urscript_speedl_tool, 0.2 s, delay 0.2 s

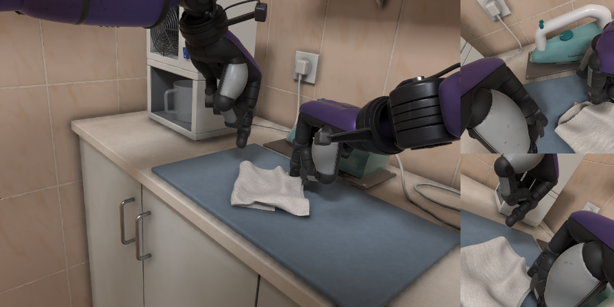R 169 331 746, -18 91 38, -18 -41 89, 0, tips 37 77 141, 30 84 218, 11 76 130, -17 70 116, -39 68 105. L 40 280 803, 8 99 -14, -43 -10 -90, 0, tips 36 -77 140, 30 -84 218, 11 -76 130, -18 -70 116, -39 -68 105. Camera 1204, 3 37 93, 100 -7 0

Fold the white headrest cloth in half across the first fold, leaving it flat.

speedl(in_tool([-0.030, -0.001, -0.003, 0.00, 0.00, 0.00]), a=5) # right
rq_move(255) # right
set_thumb([0.000, 0.000, 0.000]) # right
set_index([0.000, 0.000, 0.000]) # right
set_middle([0.000, 0.000, 0.000]) # right
set_ring([0.000, 0.000, 0.000]) # right
set_little([0.000, 0.000, 0.000]) # right
speedl(in_tool([0.000, 0.000, 0.000, 0.00, 0.00, 0.00]), a=5) # left
rq_move(255) # left
set_thumb([0.000, 0.000, 0.000]) # left
set_index([0.000, 0.000, 0.000]) # left
set_middle([0.000, 0.000, 0.000]) # left
set_ring([0.000, 0.000, 0.000]) # left
set_little([0.000, 0.000, 0.000]) # left
